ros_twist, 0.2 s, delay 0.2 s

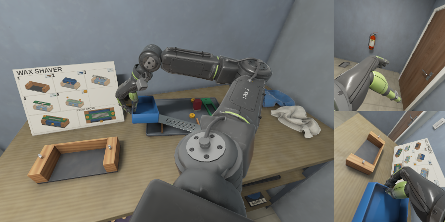R 355 -429 161, -3 -10 -99, 93 37 -7, 0, tips 13 40 125, 24 51 125, 7 54 125, -10 43 56, -22 42 51. L 461 257 493, 78 -35 -52, -50 -84 -20, 96, tips 15 12 123, 21 -106 124, 4 -106 125, -13 -107 122, -28 -104 102. Base. Head -67 40. Camera 54 -79 521, 30 -71 -64, -92 -40 0

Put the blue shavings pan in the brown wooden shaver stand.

right_twist: {linear: {x: 0.015, y: 0.117, z: 0.003}, angular: {x: -0.05, y: 0.02, z: 0.71}}
right_gripper: {position: 0.000}
right_thumb: {thumb_x: 0.005, thumb_y: 0.000, thumb_z: -0.005}
right_index: {index_x: 0.000, index_y: 0.000, index_z: 0.000}
right_middle: {middle_x: 0.000, middle_y: 0.000, middle_z: 0.000}
right_ring: {ring_x: 0.000, ring_y: 0.000, ring_z: 0.000}
right_little: {little_x: 0.000, little_y: 0.000, little_z: 0.000}
left_twist: {linear: {x: 0.000, y: 0.000, z: 0.000}, angular: {x: 0.00, y: 0.00, z: 0.00}}
left_gripper: {position: 0.096}
left_thumb: {thumb_x: 0.000, thumb_y: 0.000, thumb_z: 0.000}
left_index: {index_x: 0.000, index_y: 0.000, index_z: 0.000}
left_middle: {middle_x: 0.000, middle_y: 0.000, middle_z: 0.000}
left_ring: {ring_x: 0.000, ring_y: 0.000, ring_z: 0.000}
left_little: {little_x: 0.000, little_y: 0.000, little_z: 0.000}
cmd_vel: {linear: {x: 0.000, y: 0.000}, angular: {z: 0.00}}
head: {pan: 0.00, tilt: 0.00}
